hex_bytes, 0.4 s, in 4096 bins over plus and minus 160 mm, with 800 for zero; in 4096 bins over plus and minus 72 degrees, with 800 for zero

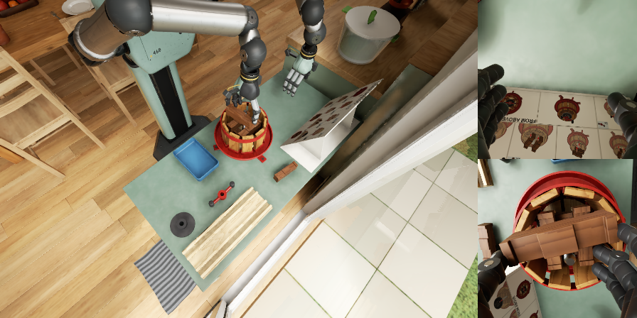R 30 653 534, -8 99 -10, -65 3 76, 89, tips 0 -61 145, 23 65 146, 0 46 147, -23 46 147. L 278 718 747, 0 100 0, 70 0 72, 108, tips 0 64 145, 23 -62 146, 0 -62 147, -23 -62 146. Base. Camera 912, 2 89 45, 100 -2 0

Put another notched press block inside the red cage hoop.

7C885A9157F780B86F6838008008008008008008008008008008008007FB80180480080080023F800800800800800800800800800800800800800800800
